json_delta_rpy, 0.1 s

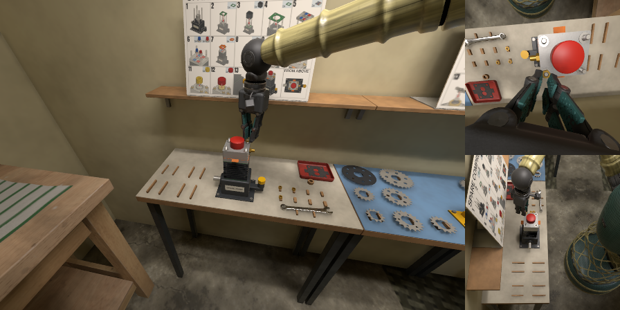R 676 -51 224, 1 1 -100, 50 86 1, 12. Camera 138 1 509, 82 2 -57, 2 -100 0

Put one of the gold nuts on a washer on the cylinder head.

{"arm": {"position": {"x": -2.7, "y": -2.1, "z": -0.1}, "rotation": {"roll": 0.2, "pitch": 0.1, "yaw": -10.6}, "grip": 0.00}}
